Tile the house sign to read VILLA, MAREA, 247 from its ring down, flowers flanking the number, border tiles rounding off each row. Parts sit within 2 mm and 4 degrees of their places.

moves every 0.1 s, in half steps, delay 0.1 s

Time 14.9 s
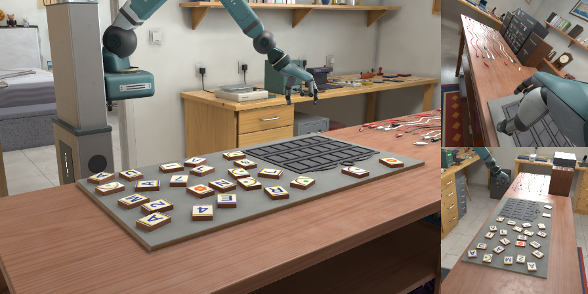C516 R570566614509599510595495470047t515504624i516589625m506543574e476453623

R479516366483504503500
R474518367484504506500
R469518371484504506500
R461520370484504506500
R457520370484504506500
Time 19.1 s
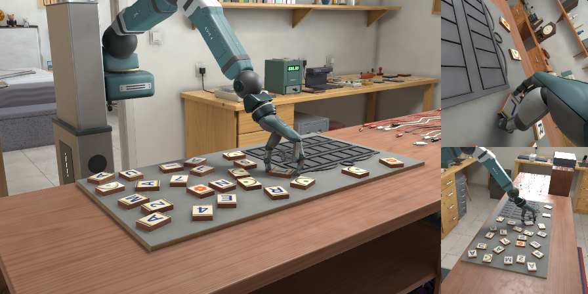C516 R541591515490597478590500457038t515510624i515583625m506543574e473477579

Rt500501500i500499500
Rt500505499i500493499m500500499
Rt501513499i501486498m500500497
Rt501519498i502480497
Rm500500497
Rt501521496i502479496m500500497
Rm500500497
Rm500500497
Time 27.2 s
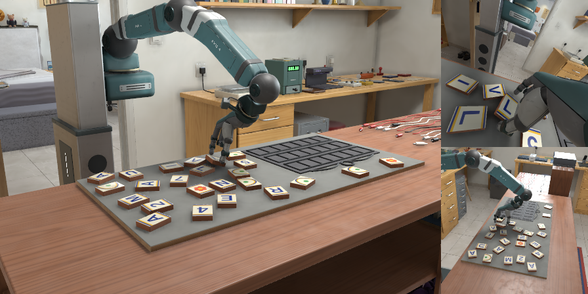C516 R499587536468594489466500594048t515504624i515589625m506544574e475494572

R500434500
R500430500
R500442500
R500460500
R500482500
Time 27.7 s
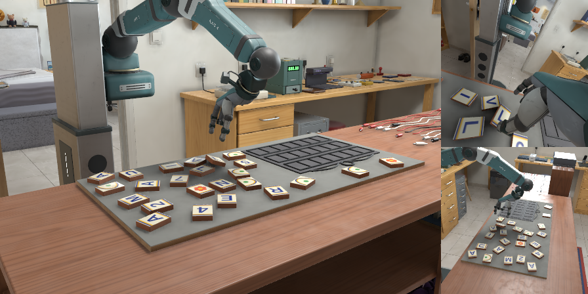C516 R499571536468594488466500594048t515504624i515589625m506543574e473485574

R500494500
hold
hold
R495494489487512501500t500502500i500499500
R491490479474526502500
R486494468463542501500
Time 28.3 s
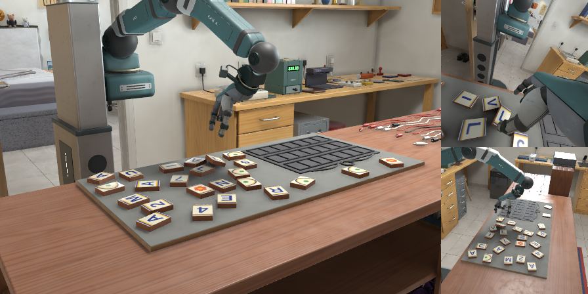C516 R498569535467593485472506596047t515504624i515589625m506543574e472482575

R486502461456554501500
R485506455452562498500
R486510454452566496500
R486512451453570494500
R487512452455572491500
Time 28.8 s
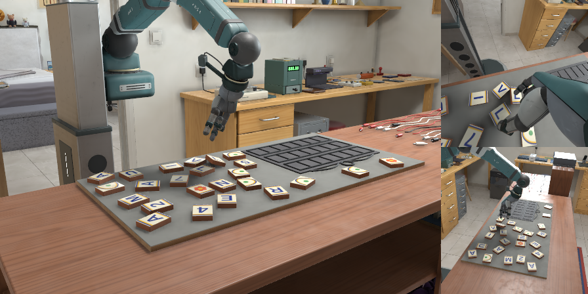C516 R494570523455584469523545586046t515505624i515588625m506543574e465474574

R489514453458572487500
R490514451460574484500
R490516451464574482500
R493516451466574479500
R494518449468574475500
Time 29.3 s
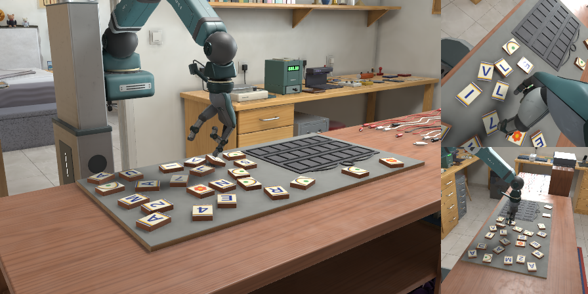C516 R491574511445580475573560532046t515505624i515588625m506543574e458468573

R494516449470574469500
R494518449473572466500
R493520447475572463500
R495524445477570460500
R493526447478568458500
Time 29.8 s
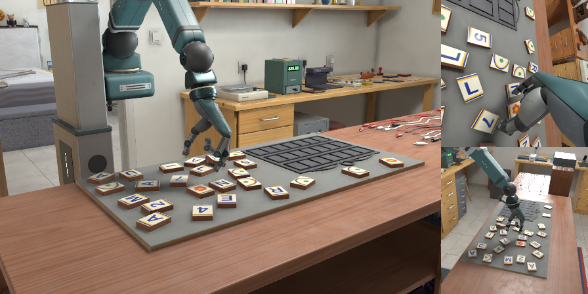C516 R490579497458590488586535463046t515506624i515588625m506544574e452466571

R494526452480560459500
R493526461485548462500
R495526472488534472500
R497522480491522481500
R497514490
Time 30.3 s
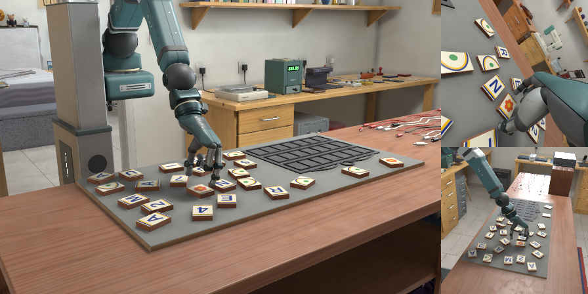C516 R489586486484598489566502425046t515506624i515588625m506544574e449469567

R498504499500502497500
R500500500500500500500
R500500500
hold
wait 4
R501502491t500499500i500501500
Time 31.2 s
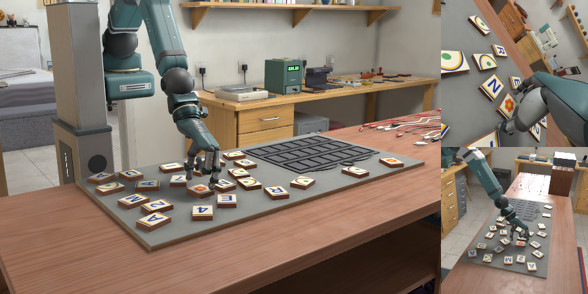C516 R489587486486598488564500423046t515506624i515588625m506544574e449470566

R503506485500502500500
R502514487
R501518496
R500516500
R500512500t500507500i500493500
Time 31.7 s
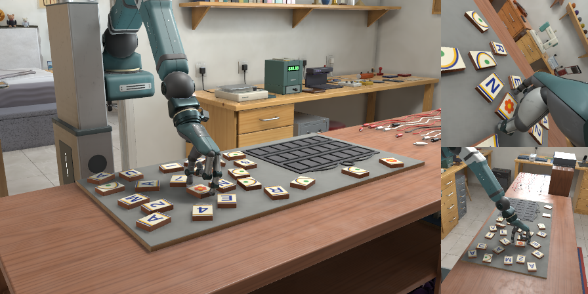C516 R489589483486598488563500423047t515505624i515589625m506544574e449473564

Rt500513500i500487500
R500502500t500513500i500487500
Rt500511500i500488500
Rt500501500i500497500
Rt501509499i501490499m500500498
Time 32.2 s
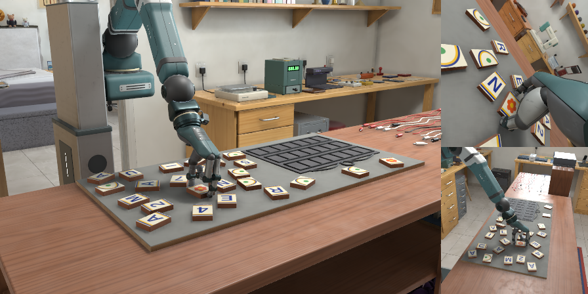C516 R489591483486598488563500423034t515513624i515580625m506544574e450474564

Rt501517498i502482498m500500497
Rt501519497i502481497m500500497
Rt501521497i502479496m500500497
Ri502479496m500500497
R500502500m500500497
Rm500500497
R500500500
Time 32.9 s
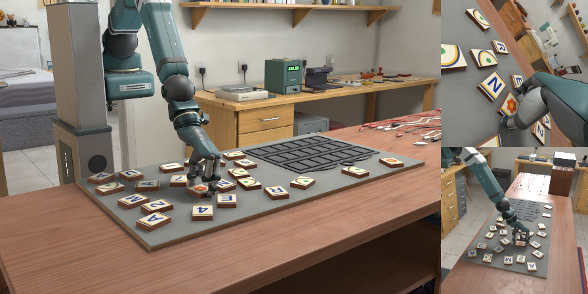C516 R490591483486598488563500423033t515514624i515579625m506544568e450474564

R500496500m500500497
R500490500
R500478500m500500497
R502472504
R516470519502500497500
R535472537502502494500m500501499
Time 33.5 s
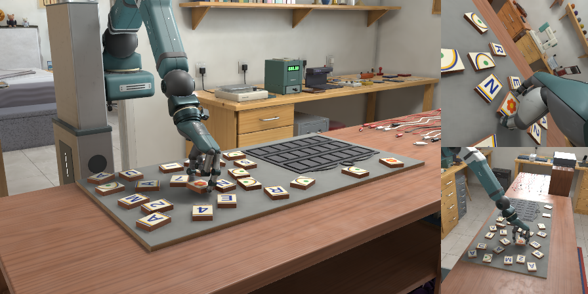C516 R490587484486598488563500423033t515514624i515579625m506544564e449472565

R555476558505502489500
R568480577506502487500
R575484592506502485500
R576486600509502484500
R575488606510504482500
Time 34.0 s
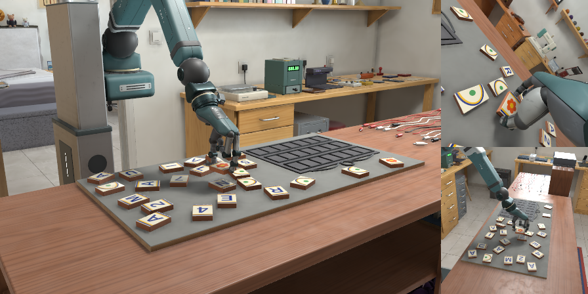C516 R504581500496600492562497422033t515514624i515579625m506545563e454464574

R572490609511504484500
R567494613511502484500
R562496617511502484500
R555498619514502483500
R550500620516502484500
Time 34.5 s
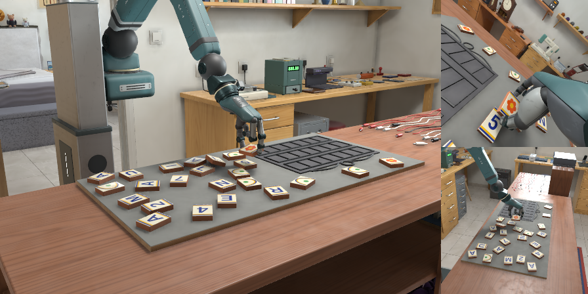C516 R522579529511599502560495420033t515514624i515579625m506545563e461457586

R545504624516502484500
R540506624516502484500
R531510612515502486500
R521514595515502489500
R513516568510502492500
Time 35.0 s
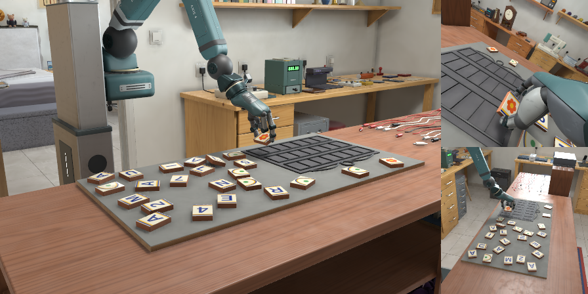C516 R533580558524596513558497418033t515514624i515579625m506545563e467454598

R509516543506500495500
R505510521
R503504507
R502500501502500501500
hold
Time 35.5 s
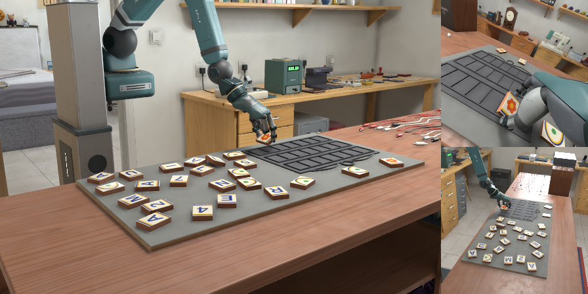C516 R535583570529594519557499418033t515514624i515579625m506545563e470455601

hold
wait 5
Rt501517498i502483498
Rt501514498i502486498
Rt500512499i501488499
Rt500511499i501489499
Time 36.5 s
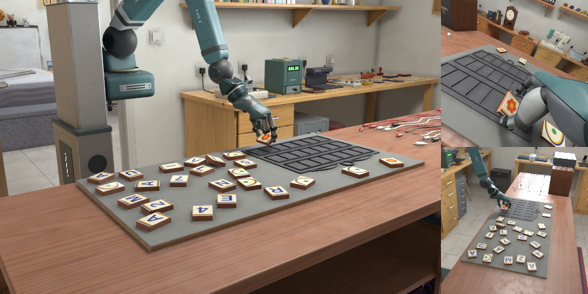C516 R535583570528594520557500418033t515514624i515579625m506545563e470455601

Rt501510499i501490499
Rt501509499
R501498498t501511499i501489499
R504498491t501518497i501483497m500500501
R508498486t502521496i502479496
R508500486499500502500t502522496
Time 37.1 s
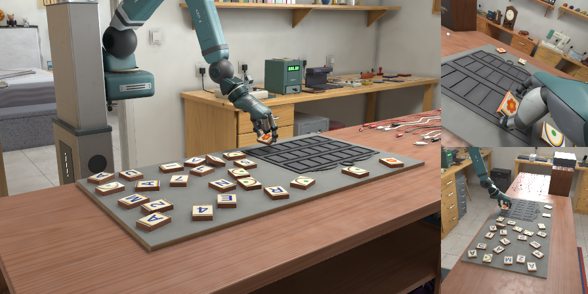C516 R536583569528594520556500417033t515514624i515579625m506545563e470455600

R505502489m500500499
Ri502479496
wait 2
R500500500t501517498i501483498
Rt501514498i501485498
Rt501512499i501487499
Rt501511499i501488499
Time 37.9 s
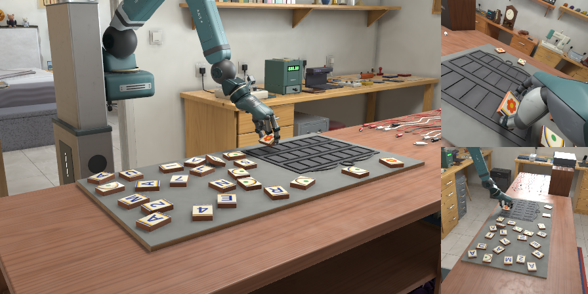C516 R537583567528594519557500418034t515514624i515579626m506545563e470456599

Rt501510499i501489499
Rt501509499i500490499
R500502500i500491499
R500512500
R500522500t501508499i501492499
R500522500t500508499m500500501
R500516500
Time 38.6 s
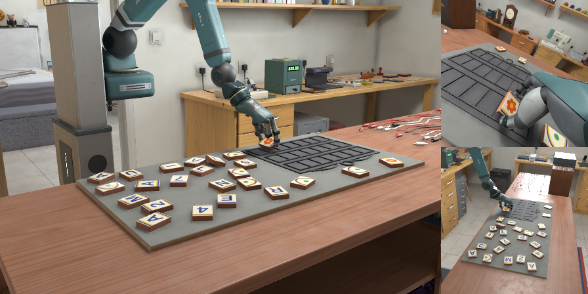C516 R537586567528594519557500418034t516513624i515580625m506545563e471457599

R500510500
R502506501
R503504502
R503506502501500498500
R502508501
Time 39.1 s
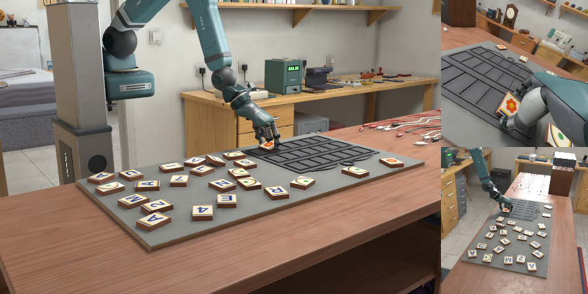C516 R537588568528594519557500418034t515513624i515579625m506545563e473459598

R500508500
R500506500500500500500
hold
hold
hold
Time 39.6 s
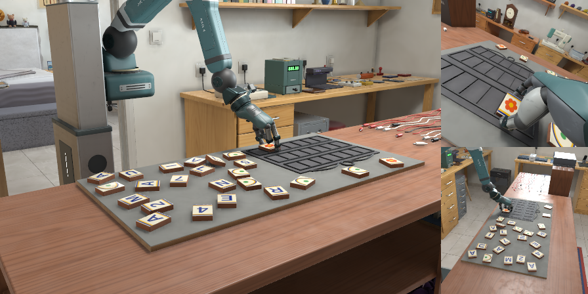C516 R538590568528594519556500417034t516513624i515579625m506545563e474461598

hold
Rt500504500i500496500
Rt499500500i499500500
Rt500498500i500502500
Rt500496500i500504500
Rt500491500i500509500m500499503
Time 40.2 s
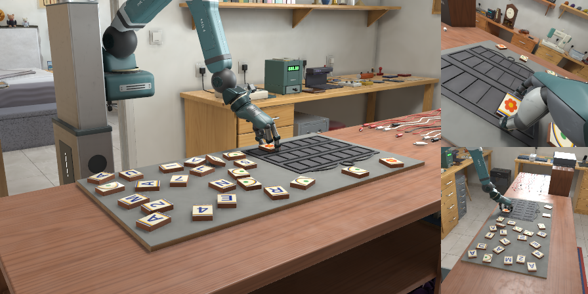C516 R538590568528594519556500417037t516511624i515581625m506545563e474461598

Ri500510500m500499506
Rt500495500i500507500m500499507
Rt500499500i500502500m500500506
Ri500499500m500500505
R500498500
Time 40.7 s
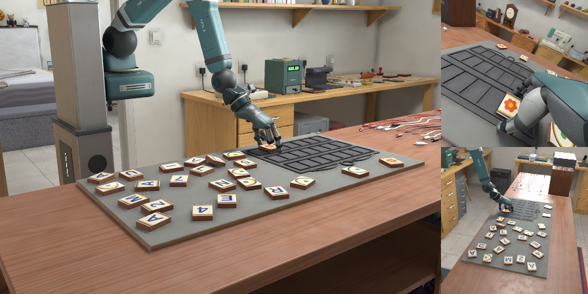C516 R538590568528594519556500417049t515504624i515591625m506543571e474461597

R500492500m500500502
R500482500
R495476497497494508500
R487474491493482520500
R479476485490468535500
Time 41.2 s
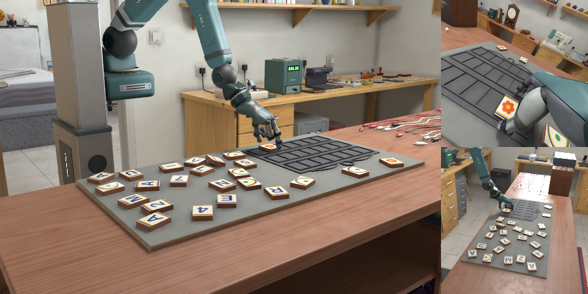C516 R537587568526595519558500418048t515504624i515590625m506543574e472458598

R468480480488454548500
R457486477489444554500
R452488474494436554500
R448490473498430555500
R448490473505426552500
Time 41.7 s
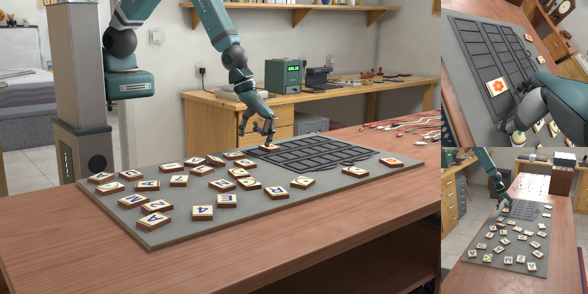C516 R525582561474596509584527454048t515504624i515589625m506543574e467454598

R449492472510424549500
R449492472516424543500
R450494470523424540500
R453496469529422535500
R459500469535422530500
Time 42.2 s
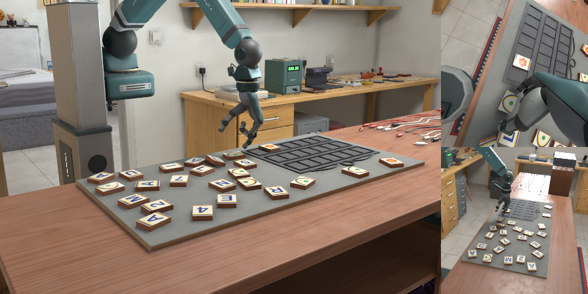C516 R510579553439578488576562520048t515504624i515589625m506543574e469460591

R463502469540424526500
R467506470547426521500
R472512470550428516500
R476514471556430510500
R480516473560434505500
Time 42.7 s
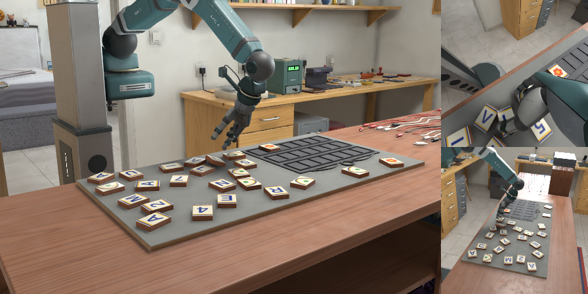C516 R500580544438575476528550582048t515504624i515589625m506543574e473475581

R484520477560442501500
R492522480556452497500
R496522485544464497500
R499520492531476497500
R500514497518488498500
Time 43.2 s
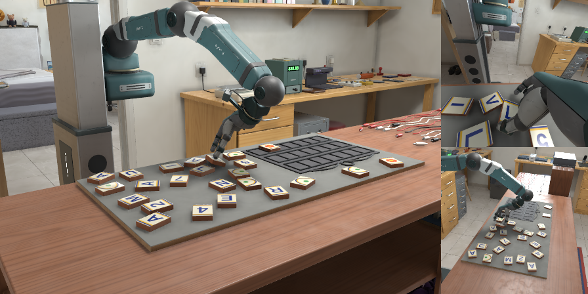C516 R497586538448585489486505599048t515504624i515589625m506543574e476498572

hold
R502502501
hold
hold
hold
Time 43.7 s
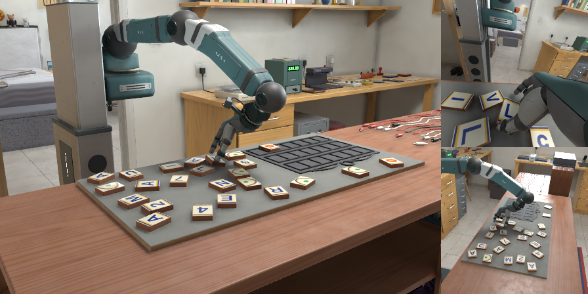C516 R497587538449585491483500599048t515504624i515589625m506543574e476504571

hold
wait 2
R505504493
R508506489
R504512491
R502518497
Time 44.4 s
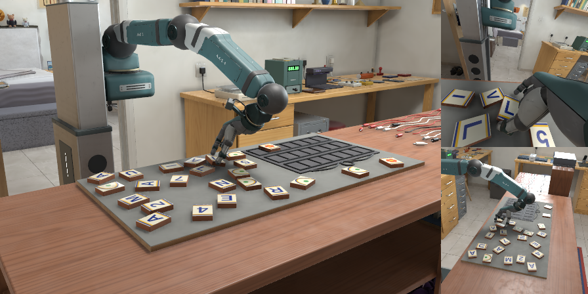C516 R498588536449585491483500599048t515504624i515589625m506543574e477507571

R500516500
R502512501t500506500i500494500
R500506500t500512500i500488500
Rt500512500
R500502500t499511500i500488500
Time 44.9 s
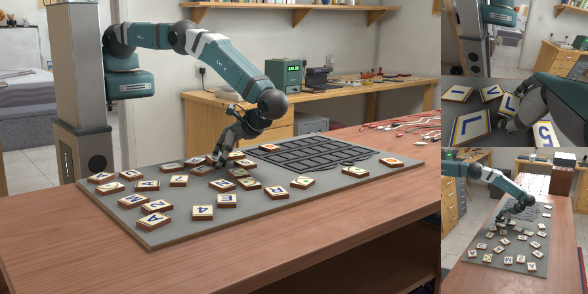C516 R498591536449585491483500599039t516510624i515583626m506543574e477511571

Rt499501500i500497500
Rt499505499i500493499m500500499
Rt500512499i502485498m500500497
Rt500519498i502479497
Ri502481497m500500497
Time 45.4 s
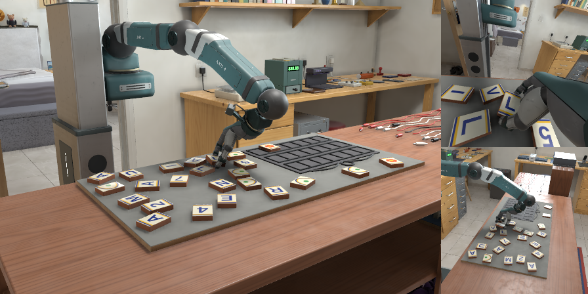C516 R498591536449585491483500599034t516513624i516580625m506543572e477511571

Rt500521497i502479497m500500497
Rm500500497
Rm500500497
R499500502i501480496m500500497
R499496502
R500490500m500500497
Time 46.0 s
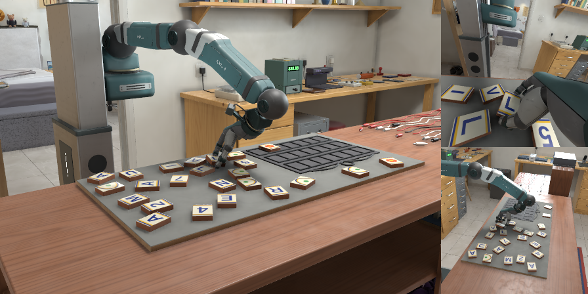C516 R498591536449585491483500599034t516513625i516579626m506544567e477510571

R500478500
R500472500498502499500
R506472499484510501500m500501498
R516474499471522504500
R526476498455536505500
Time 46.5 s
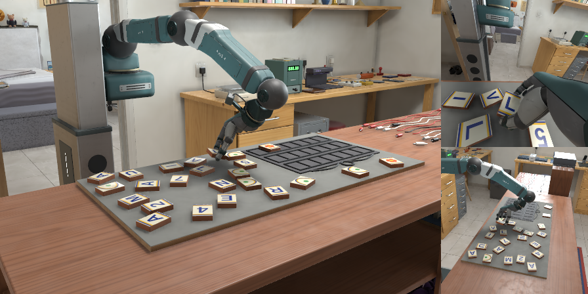C516 R499585536448584487488507599034t516513625i515579625m506544564e476504571

R534480500446548504500
R542482500441556500500
R549484500442562496500
R553486501444568493500
R556488500448572488500
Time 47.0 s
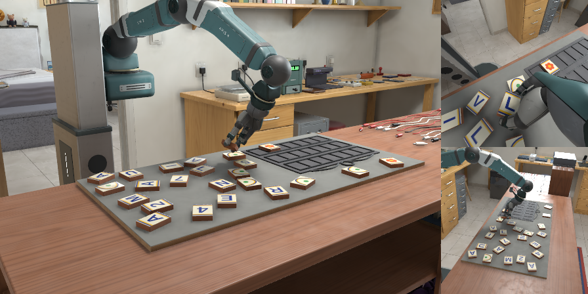C516 R510580536437574476533553578034t516513625i515579625m506545563e477489577

R560492501452574481500
R565496502458574476500
R569498502463576472500
R575500501469576468500
R581502503475576463500
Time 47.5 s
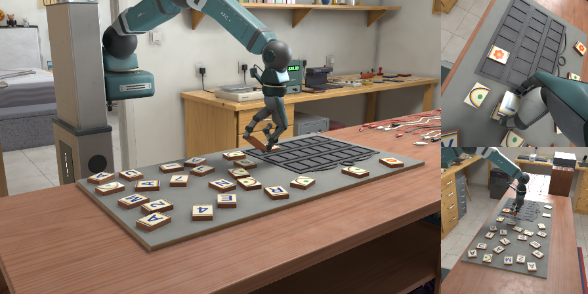C516 R528579537440579491578561514034t516513625i515579625m506545563e477478583

R583502504480576459500
R584502505486576454500
R587502505491574450500
R589504506498570447500
R586508506503566443500
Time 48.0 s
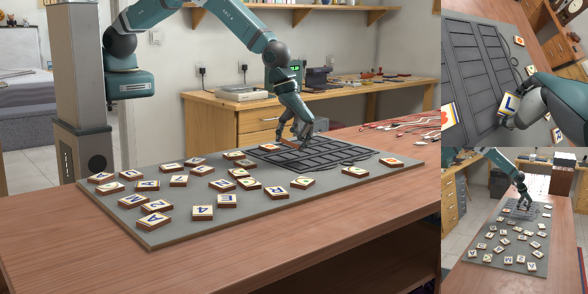C516 R551580539476597510582526449034t516513625i515579625m506545563e478474588

R573512507506558446500
R560514505509546452500
R544516504507532466500
R527518504506520477500
R512512504504510488500
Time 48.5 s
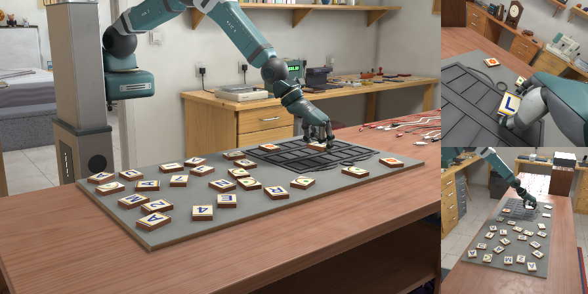C516 R569583540522596517559501419034t516513625i515579625m506545563e481477590

hold
hold
hold
Rt500517498i502484498
Rt500514498i501486498
Rt500512499i501488499
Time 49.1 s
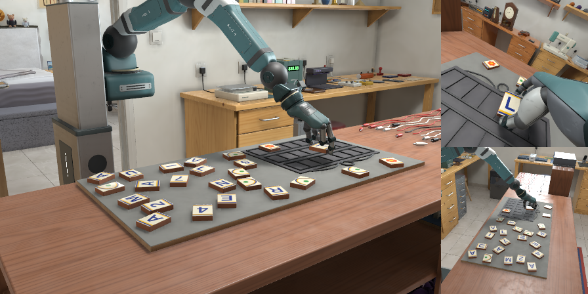C516 R570584540526595518557500418034t516513625i515579625m506545563e482478590

Rt500511499i501489499
Rt500510499i501491499
Rt500509499
R500500500501502498500i501492499
R495506497508518486500t500508499
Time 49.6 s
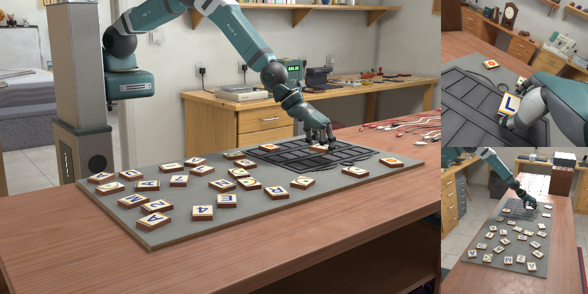C516 R570584540526595518557500418035t516512625i515579626m506545563e482478590

R490512493514530476500
R491518496511524481500
R496522499i500493499m500500501
R500520500
R500512500500500500500
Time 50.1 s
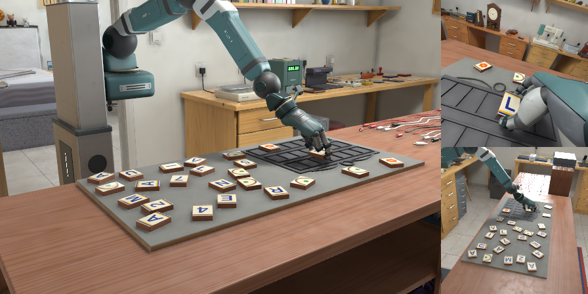C516 R569588540540590519543500410035t516512624i515580625m506545563e482479589

R498506499
R497506498
hold
hold
hold
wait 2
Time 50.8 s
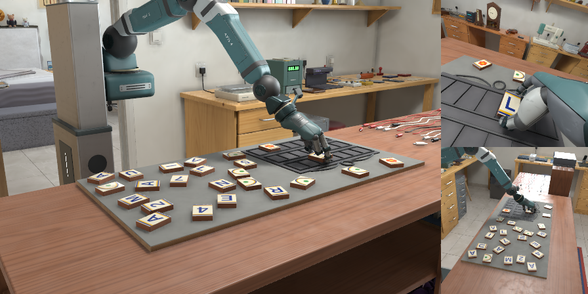C516 R569590539540590519543500410035t516512624i515580625m506545564e482481588

R500496500
R500492503
R500496503
R500502500
R500506500
hold
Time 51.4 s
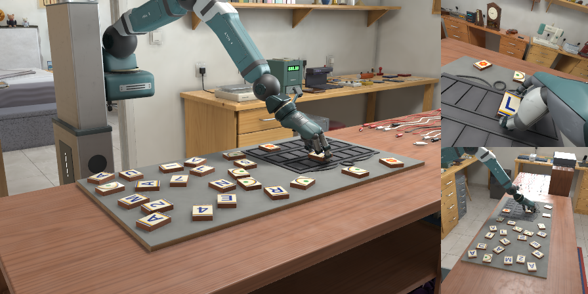C516 R569589540540590519543500410035t516512624i515580625m506545564e482480588

hold
R500500500
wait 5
R501500498499498502500
hold
R500500500500500500500
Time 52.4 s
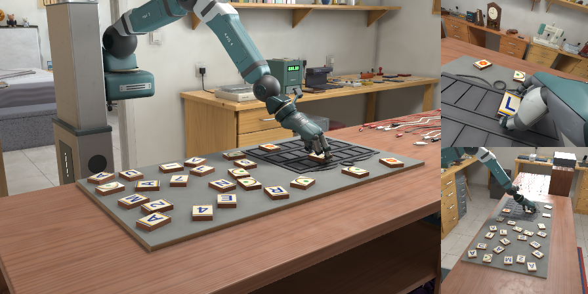C516 R569590540540590519544500410035t516512624i515580625m506545564e482481588

hold
hold
hold
R500496500
R499492502
R499496502
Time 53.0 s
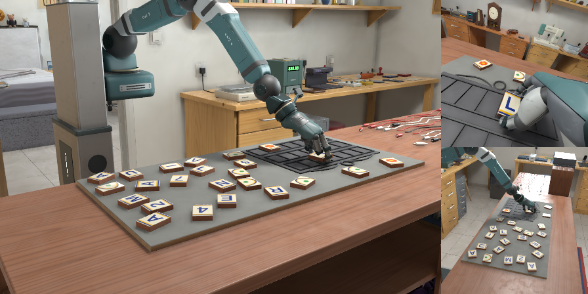C516 R569590540540590519544500410035t516512624i515580625m506545564e482481588

R500504500
hold
R500504500
hold
hold
R500500500
